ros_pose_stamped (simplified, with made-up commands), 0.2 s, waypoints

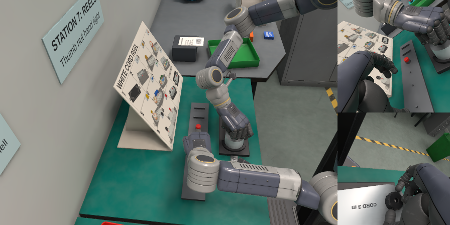R 334 27 58, 0 0 -100, -80 59 0, 21, tips 17 22 106, 17 72 107, 7 44 74, -10 40 66, -21 39 59. L 452 166 122, 4 -34 -94, -9 94 -34, 65, tips 15 -7 125, 24 -87 126, 7 -86 125, -10 -40 66, -21 -39 60. Base. Camera 459 691 794, 12 -72 -69, -99 -11 -6
right_pose: {position: {x: 0.3336, y: 0.0273, z: 0.0579}, orientation: {x: -0.451, y: 0.893, z: 0.000, w: 0.001}}
right_gripper: {position: 0.0208}
right_thumb: {thumb_x: 0.0167, thumb_y: 0.0221, thumb_z: 0.1065}
right_index: {index_x: 0.0169, index_y: 0.0722, index_z: 0.1074}
right_middle: {middle_x: 0.0067, middle_y: 0.0435, middle_z: 0.0737}
right_ring: {ring_x: -0.0097, ring_y: 0.0403, ring_z: 0.0658}
right_little: {little_x: -0.0211, little_y: 0.0395, little_z: 0.0593}
left_pose: {position: {x: 0.4518, y: 0.1657, z: 0.1217}, orientation: {x: -0.048, y: 0.984, z: -0.172, w: 0.010}}
left_gripper: {position: 0.0648}
left_thumb: {thumb_x: 0.0153, thumb_y: -0.0066, thumb_z: 0.1245}
left_index: {index_x: 0.0238, index_y: -0.0866, index_z: 0.1255}
left_middle: {middle_x: 0.0069, middle_y: -0.0861, middle_z: 0.1254}
left_ring: {ring_x: -0.0100, ring_y: -0.0398, ring_z: 0.0657}
left_little: {little_x: -0.0213, little_y: -0.0387, little_z: 0.0600}
base: {forward: 0.0000, left: 0.0000, turn_left: 0.000}

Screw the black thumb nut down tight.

right_pose: {position: {x: 0.3323, y: 0.0288, z: 0.0580}, orientation: {x: -0.607, y: 0.794, z: 0.000, w: -0.001}}
right_gripper: {position: 0.0139}
right_thumb: {thumb_x: 0.0167, thumb_y: 0.0271, thumb_z: 0.1065}
right_index: {index_x: 0.0169, index_y: 0.0672, index_z: 0.1074}
right_middle: {middle_x: 0.0067, middle_y: 0.0435, middle_z: 0.0738}
right_little: {little_x: -0.0213, little_y: 0.0395, little_z: 0.0589}
left_pose: {position: {x: 0.4518, y: 0.1660, z: 0.1216}, orientation: {x: -0.047, y: 0.984, z: -0.172, w: 0.010}}
left_gripper: {position: 0.0649}
left_thumb: {thumb_x: 0.0154, thumb_y: -0.0069, thumb_z: 0.1245}
left_index: {index_x: 0.0238, index_y: -0.0862, index_z: 0.1255}
left_middle: {middle_x: 0.0069, middle_y: -0.0863, middle_z: 0.1254}
left_ring: {ring_x: -0.0101, ring_y: -0.0399, ring_z: 0.0651}
left_little: {little_x: -0.0210, little_y: -0.0386, little_z: 0.0599}
